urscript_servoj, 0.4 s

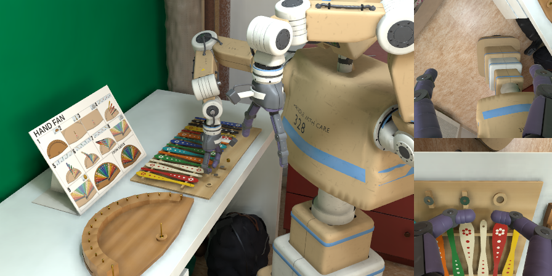R joints 101 71 -123 139 -71 -17 117, 220 -374 777, 0 1 -100, 79 62 1, 19, tips 0 -18 130, 0 18 131. L joints 165 0 -145 84 -50 78 -106, 373 167 1168, 0 0 -100, 0 -100 0, 126, tips 0 75 146, 0 -74 147. Torso joints 435. Base. Camera 903 969 1678, -39 -80 -46, -90 45 0
servoj([1.7650, 1.2407, -2.1483, 2.4347, -1.2351, -0.2941, 2.0358]) # right
rq_move(217) # right
set_thumb([0.000, -0.018, 0.130]) # right
set_index([0.000, 0.018, 0.131]) # right
servoj([2.8815, -0.0053, -2.5299, 1.4590, -0.8739, 1.3536, -1.8417]) # left
rq_move(0) # left
set_thumb([0.000, 0.075, 0.146]) # left
set_index([0.000, -0.074, 0.147]) # left
set_torso([0.435])
set_base([0.000, 0.000, 0.0000])

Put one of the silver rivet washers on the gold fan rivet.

servoj([1.7285, 1.3661, -2.1733, 2.4510, -1.2258, -0.3546, 1.9220]) # right
rq_move(216) # right
set_index([0.000, 0.019, 0.131]) # right
servoj([2.8797, -0.0058, -2.5316, 1.4581, -0.8731, 1.3529, -1.8429]) # left
set_base([0.000, 0.000, -0.0001])
